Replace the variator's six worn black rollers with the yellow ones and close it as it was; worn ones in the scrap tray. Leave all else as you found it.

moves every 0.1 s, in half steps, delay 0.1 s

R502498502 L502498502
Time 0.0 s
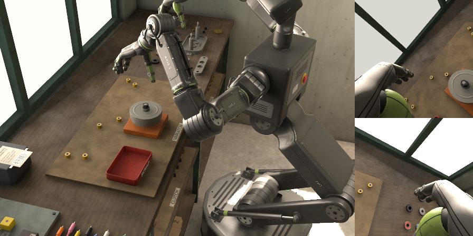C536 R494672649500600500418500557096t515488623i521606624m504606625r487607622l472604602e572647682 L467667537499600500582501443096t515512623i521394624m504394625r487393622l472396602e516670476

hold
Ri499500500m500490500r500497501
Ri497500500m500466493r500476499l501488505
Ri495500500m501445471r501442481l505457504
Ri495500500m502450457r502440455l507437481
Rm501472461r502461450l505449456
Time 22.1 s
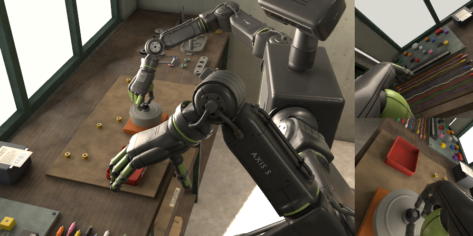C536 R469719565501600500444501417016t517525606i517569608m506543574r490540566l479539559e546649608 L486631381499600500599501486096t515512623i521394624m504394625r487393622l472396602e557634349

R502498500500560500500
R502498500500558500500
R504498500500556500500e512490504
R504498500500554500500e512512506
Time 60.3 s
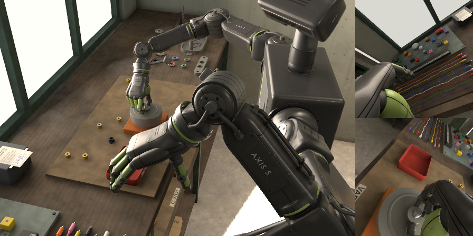C536 R469723564515599495465500406014t517526606i518566607m506544571r490541563l479539557e537653603 L486631381499600500599501486096t515512623i521394624m504394625r487393622l472396602e558633349

Rm500500497r500500497
Rm500500497r500500497l500500498
hold
R502496500m500500497r500501497l500500498
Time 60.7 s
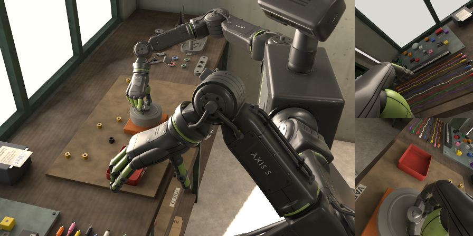C536 R469723564515599495465500406013t517527606i518567607m506544567r490541559l479540554e537653603 L486631381499600500599501486096t515512623i521394624m504394625r487393622l472396602e558633349

R502488500
R502472500
R502460502m500501498r499501499l500501499
R504460500e504480504
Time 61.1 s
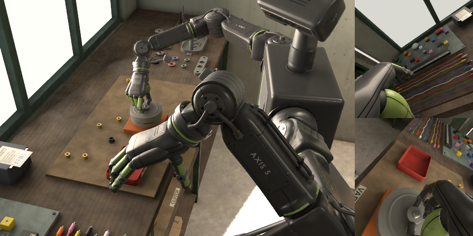C536 R469721564515599495466500406013t517527606i519566608m506544564r490541557l479540552e537652603 L486631381499600500599501486096t515512623i521394624m504394625r487393622l472396602e558633349

R504464500e504480500
R504466508
R504466518500498500500r500501499l500501499
R511462542500496500500
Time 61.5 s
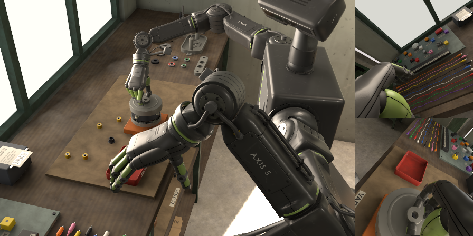C536 R470713565515599495466500406014t517527606i519566608m506545563r490542556l478541551e539648604 L486631381499600500599501486096t515512623i521394624m504394625r487393622l472396602e557634349

R519462566500496500500
R526478583500494500500
R526498595500494500500e516500508
R526522593500494500500e508506504
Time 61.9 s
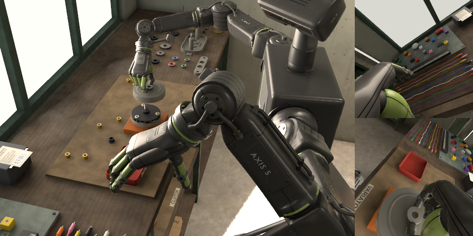C536 R473707578515599495469500405014t517527606i519566608m506545563r490543556l478542551e543647606 L486631381499600500599501486096t515512623i521394624m504394625r487393622l472396602e557634349

R524542588502494500500
R522566574
R517578558500496500500
R513584540
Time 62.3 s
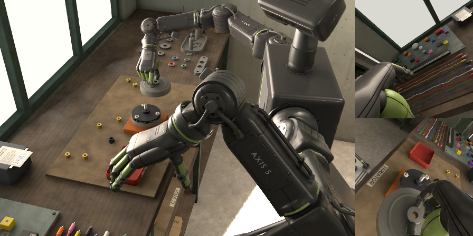C536 R478716597515599496472501404014t517527606i519566608m506545563r490543556l478542551e544651607 L486631381499600500599501486096t515512623i521394624m504394625r487393622l472396602e558634349

R507580524502498500500
R504562512
R504540504
R502520500t503510496i501489495e492506494
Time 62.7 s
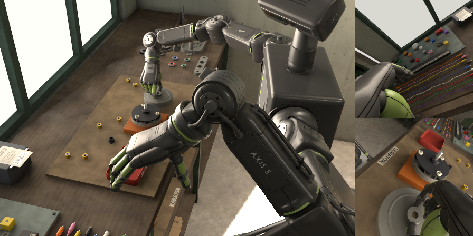C536 R480733603516599497474501403014t517527606i519566608m506545563r490543556l478542551e539660603 L486631381499600500599501486096t515512623i521394624m504394625r487393622l472396602e558634349

R502510500t502507497i501491496
Rt500503499i500497499
Rt498499500i500501500
Rt498497500i500503500
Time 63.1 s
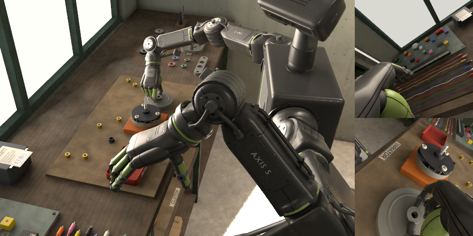C536 R480737603516599497474501403014t518527607i518566608m506545563r490543556l478542551e538662602 L486631381499600500599501486096t515512623i521394624m504394625r487393622l472396602e557634349

Rt499494501i500505500
Rt499493501i499507499m500499505r500499504l500499504
Rt500496500i499505500m500498507l500499503
Ri499502500m500498508r500498507l501498506
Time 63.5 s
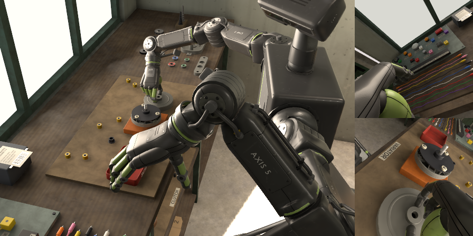C536 R480737603516599497474501403022t516521607i518572608m506544564r490542556l478541551e538661602 L486631381499600500599501486096t515512623i521394624m504394625r487393622l472396602e557634349

Rm500500506r500499504l501499502
Rm500501504r500500502l501498503
Rm500501503r500500502l501499503
hold
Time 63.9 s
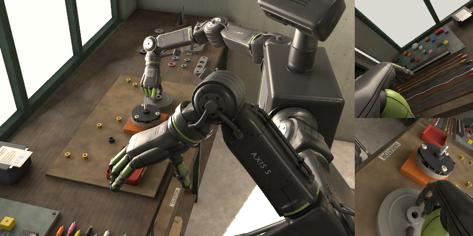C536 R480737603516599497474501403024t516519607i517574608m506543572r490541562l478539556e538661602 L486631381499600500599501486096t515512623i521394624m504394625r487393622l472396602e558634349

Rr500500502
Rr500500502
R502492500l500501501
R502480500
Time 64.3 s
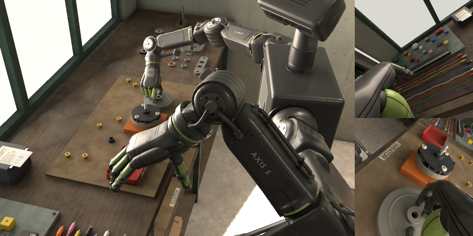C536 R480737603516599497474501403024t516519607i517574608m506543574r490541565l479539559e538661602 L486631381499600500599501486096t515512623i521394624m504394625r487393622l472396602e558634349

R500454496
R498428490t500502500i499499500
R495406474
R491396456i500499500e522448516
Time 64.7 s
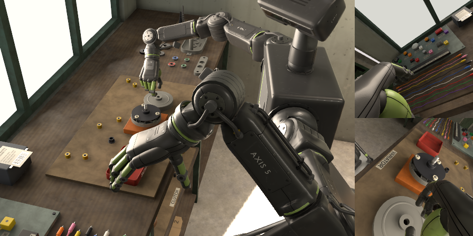C536 R479725601516599497474501403023t516520607i516573608m506543574r490541566l479539560e541657605 L486631381499600500599501486096t515512623i521394624m504394625r487393622l472396602e558633349

R485408432e510454504
R478428412498500500500e500468500
R474458399e486478492
R472490393
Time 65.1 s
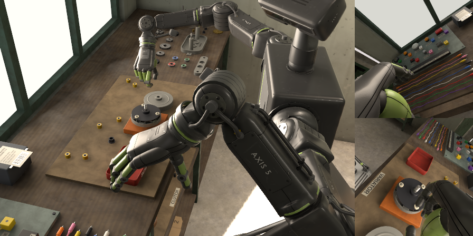C536 R475707585515599497474501403022t516521607i517573608m506543574r490541566l479539560e544648607 L486631381499600500599501486096t515512623i521394624m504394625r487393622l472396602e557634349

R476528404
R480552422
R489554450
R495540476498500502500
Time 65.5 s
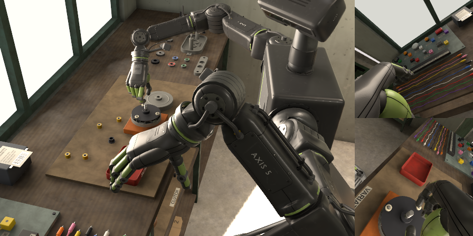C536 R470714566516599497474501403022t516521607i517573608m506543574r490541566l479539560e537648603 L486631381499600500599501486096t515512623i521394624m504394625r487393622l472396602e558633349

R500520494
R502504500
hold
hold
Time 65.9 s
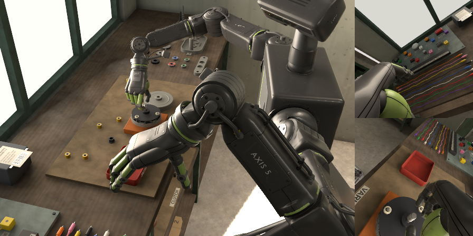C536 R469718564515599496474500403022t516521607i517573608m506543574r490541566l479539560e536651602 L486631381499600500599501486096t515512623i521394624m504394625r487393622l472396602e558633349

R502508502
R502518504
R502528504
R502532502500500498500e488510492
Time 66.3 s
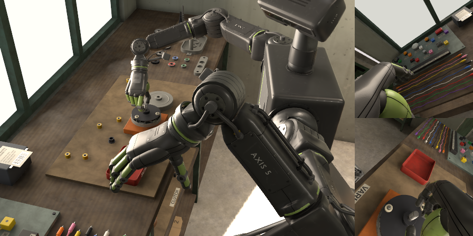C536 R469721564515599496474500403022t516521607i517573608m506543574r490541566l479539560e536652602 L486631381499600500599501486096t515512623i521394624m504394625r487393622l472396602e558633349

R504526502
R502514500
R504506500
hold
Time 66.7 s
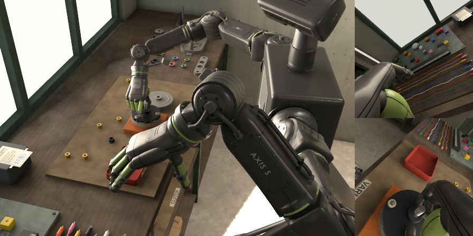C536 R469726564516599496474500403022t516521607i517573608m506543574r490541566l479539560e534654601 L486631381499600500599501486096t515512623i521394624m504394625r487393622l472396602e557634349

hold
Rt501504500i501495500
hold
hold
Rt500503500i499500500
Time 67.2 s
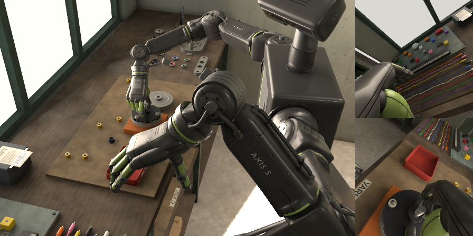C536 R470726564516599496474500403018t517524607i517569608m506543574r490541566l479539560e534654601 L486631381499600500599501486096t515512623i521394624m504394625r487393622l472396602e557634349

hold
Rt500502500
Rt500502500
Rt501503500
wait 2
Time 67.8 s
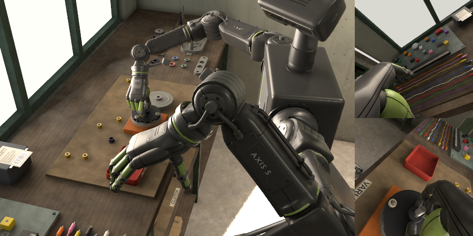C536 R470726564516599496474500403013t517528607i517569608m506543574r490541566l479539560e534654601 L486631381499600500599501486096t515512623i521394624m504394625r487393622l472396602e558633349

Rt500501499i501496499m500500499l500500499
Rt500505497i501492497m500500497r500500497l500500497
Rt501509496i502489496
Rm500500497r500500497l501500497
Rt501508497i502492497m500500497r500500497l501501498
Rt500505499i500495499m500500497l501501498
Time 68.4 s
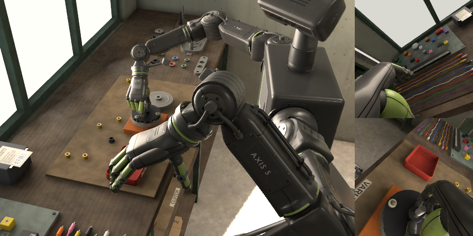C536 R470726564516599496474500403012t517529606i517567607m506544571r490541562l479539556e534654601 L486631381499600500599501486096t515512623i521394624m504394625r487393622l472396602e558633349

Rt500503499i500496499m500500497r500500497l500501498
Rm500500497l500500498
R502494500m500500497r500501497l500500498
R502486502m500500497l500501498
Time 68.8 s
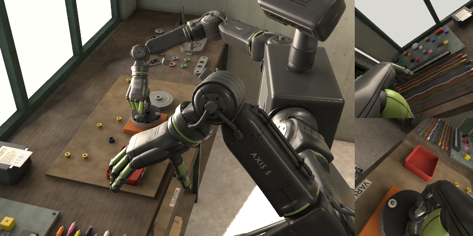C536 R470726564516599496474500403012t517529606i517567607m506544567r490541559l479540554e534654601 L486631381499600500599501486096t515512623i521394624m504394625r487393622l472396602e558633349

R502472502
R502458500t501506498i501494498m500501498r500501498l500501498
R500452500t500507498i501493497
R502456502t501506498i501494498m500501498
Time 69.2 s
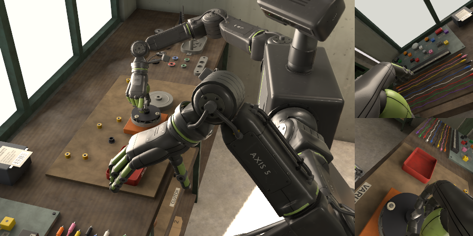C536 R470721564516599496474500403008t518531605i518564607m506544564r490542557l478542552e535652602 L486631381499600500599501486096t515512623i521394624m504394625r487393622l472396602e557634349

R500468502t501506498i501495498r499501499
R500480502t500498502i500498503m500499511r500498510l501497509
R498486504500504500500t499498503i500499503
R498492506500506500500t499499503i500498503e504490500
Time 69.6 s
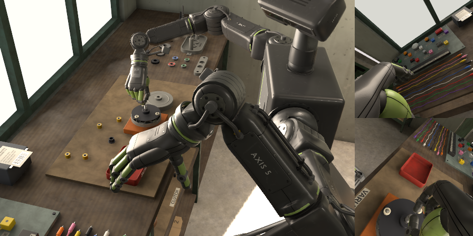C536 R470714565516599496474500403000t518538604i519558605m506544564r490542558l478541552e536650602 L486631381499600500599501486096t515512623i521394624m504394625r487393622l472396602e558634349

Rt499503501i500496501
Rt500504500i500495500
R502498500t500504500i500495500
Rt500487500i499514499
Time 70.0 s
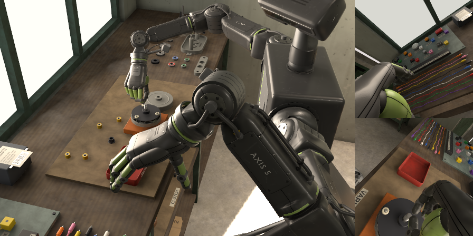C536 R469713565516599496472500404000t517538606i519555608m506543574r490540566l479539560e536648603 L486631381499600500599501486096t515512623i521394624m504394625r487393622l472396602e557634349

Rt499484500i498519499
Rt499484501
hold
Rt500497500
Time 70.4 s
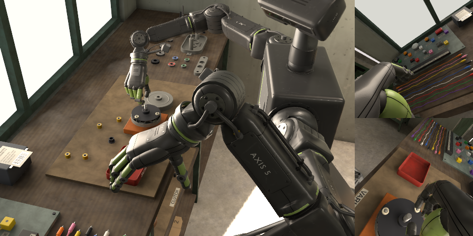C536 R469713565516599496472500404018t517525607i517571607m506544574r490540566l479539560e536648603 L486631381499600500599501486096t515512623i521394624m504394625r487393622l472396602e557634349

Rt500499499
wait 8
R504504500
R504514498500498502500
R504520496500496502500
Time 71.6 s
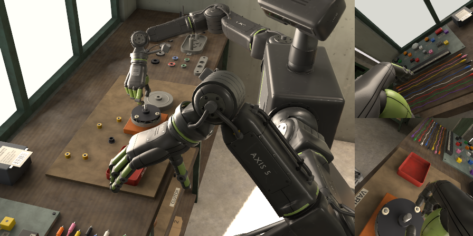C536 R469714565516599496472500404022t517522606i517573607m506544574r490540566l479539560e536649603 L486631381499600500599501486096t515512623i521394624m504394625r487393622l472396602e557634349

R504522494500496502500
R504516496
hold
hold
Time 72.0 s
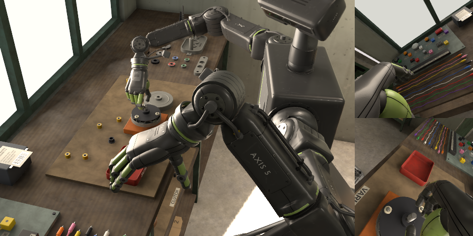C536 R470718564515599496474500404022t517522606i517573607m506544574r490540566l479539560e536651602 L486631381499600500599501486096t515512623i521394624m504394625r487393622l472396602e557634349

R502498502
hold
R502504502
R500512502500498500500
R500522502
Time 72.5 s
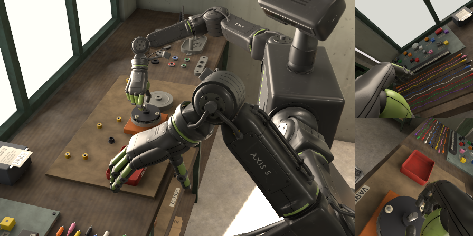C536 R470720564515599496474500403022t517522606i517573607m506544574r490540566l479539560e536651602 L486631381499600500599501486096t515512623i521394624m504394625r487393622l472396602e557634349

R502530500
R502530500
R502520502
R504510502
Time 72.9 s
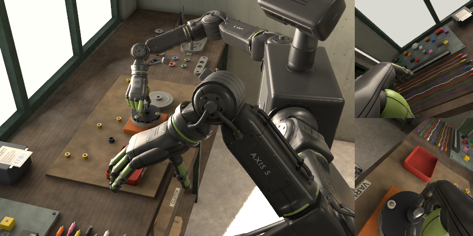C536 R469726564515599496475500403022t517522606i517573607m506544574r490540566l479539560e535654601 L486631381499600500599501486096t515512623i521394624m504394625r487393622l472396602e557634349

hold
hold
R502500500t500505501i500496501
hold
Ri500495500
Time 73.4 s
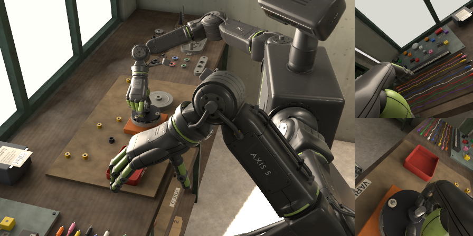C536 R470726564515599496475500403021t517522606i517572607m506544574r490540566l479539560e535655601 L486631381499600500599501486096t515512623i521394624m504394625r487393622l472396602e557634349

Rt501502500i501495500
Ri501495500
Rt501502500i500501500
Rt500500499i500499500
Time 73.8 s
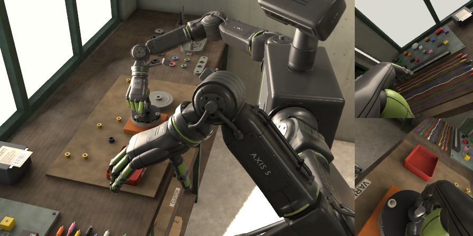C536 R469726564515599496475500403014t517526607i517567608m506544574r490540566l479539560e535655601 L486631381499600500599501486096t515512623i521394624m504394625r487393622l472396602e557634349

Rt500502498i501496498m500500499r500500499l500501499
Rt500506498i501491497m500500497r500500497l500500497
Rt501509497i502489496l501500497
Rm500500497r500500497l501500497
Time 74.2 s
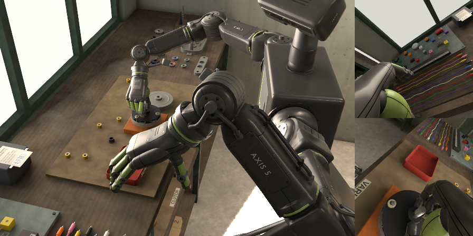C536 R469726564515599496475500403013t517527606i518566607m506544572r490540564l479539558e534655601 L486631381499600500599501486096t515512623i521394624m504394625r487393622l472396602e557634349

Rt501510497i502489496m500500497r500500497l501501497
Rm500500497r500500497
Rm500500497r500500497l500500498
Rm500500497r500500497l500500498
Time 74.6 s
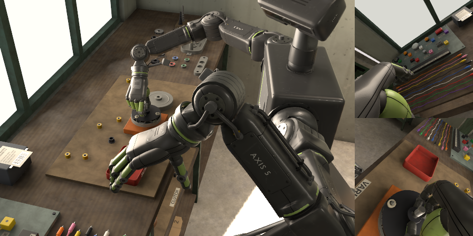C536 R469726564515599496475500403012t517528606i518566608m506544569r490540561l479540555e534655601 L486631381499600500599501486096t515512623i521394624m504394625r487393622l472396602e557634349

hold
R504496502m500500497r500501498l500501498
R504488502
R502472502e500480502
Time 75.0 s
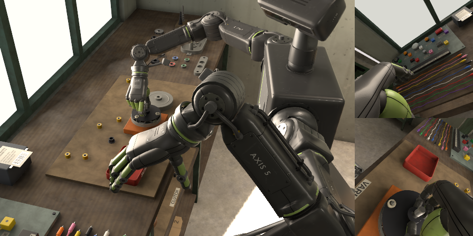C536 R469726564515599496475500403012t517528606i518566608m506544565r491541558l479540552e535655601 L486631381499600500599501486096t515512623i521394624m504394625r487393622l472396602e557634349

R502458502i502488494m500501498r499501499l500501499e504476504
R502450502
R502452502
R502462502r500501499l500501499
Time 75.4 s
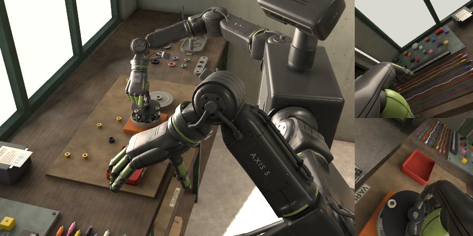C536 R469717564515599496475500403012t517528606i518566608m506545563r490542557l478541551e536650602 L486631381499600500599501486096t515512623i521394624m504394625r487393622l472396602e557634349

R502476502498502500500
R496484506498506500500t501508496i502490495r500501499
R490488514500512500500t500504498i501493497r500501499
R481486524500522500500i501494497
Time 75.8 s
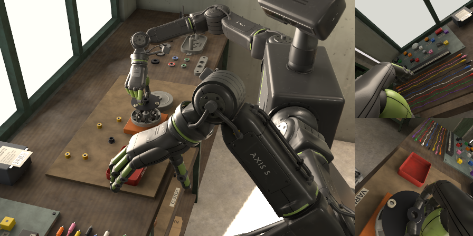C536 R469714565515599495471500404012t518528606i518566608m506545563r490542556l478542551e537649603 L486631381499600500599501486096t515512623i521394624m504394625r487393622l472396602e557634349

R473486535500532500500t500505498i501493497
R469492543500536500500t500506497i501491496
R467498547500536500500t500507497e498498502
R465504549500536500500t501509497i502489495e494500498
